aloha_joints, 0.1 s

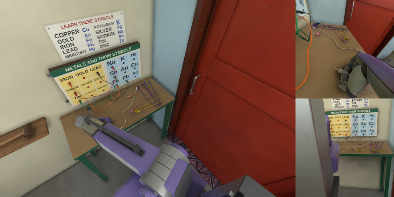R joints -11 70 106 -39 -85 158, 610 -37 -6, 39 -22 -90, -62 -78 -8, 0, tips 19 37 103, 19 57 102, 7 32 75, -8 29 69, -16 31 59. Torso joints 656. Base. Camera 12 117 855, 48 -46 -74, -69 -72 0
[-0.186, 1.222, 0.106, -0.673, -1.483, 2.755, 0.00, 0.019, 0.037, 0.103, 0.019, 0.057, 0.102, 0.007, 0.032, 0.075, -0.008, 0.029, 0.069, -0.016, 0.031, 0.059, 0.656, 0.000, 0.000, 0.000]

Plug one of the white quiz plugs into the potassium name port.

[-0.185, 1.229, 0.104, -0.673, -1.488, 2.749, 0.00, 0.018, 0.045, 0.099, 0.020, 0.050, 0.099, 0.007, 0.032, 0.072, -0.008, 0.028, 0.066, -0.016, 0.031, 0.058, 0.656, 0.000, 0.000, 0.000]
